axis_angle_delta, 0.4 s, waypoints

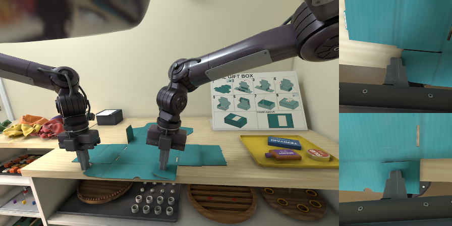R 367 -63 21, 1 19 -98, 1 -98 -19, 0. L 364 199 12, 2 1 -100, 1 -100 -1, 0. Base. Camera -59 -157 304, 95 14 -26, 13 -99 -5

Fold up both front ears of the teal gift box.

right position: 0.0 0.1 -0.6; rotation: -0.31 -0.94 0.16 0.4; gripper: 0.0
left position: 0.0 -1.4 2.9; rotation: -1.00 -0.02 -0.02 15.9; gripper: 0.0
base: 0.0 0.0 0.0
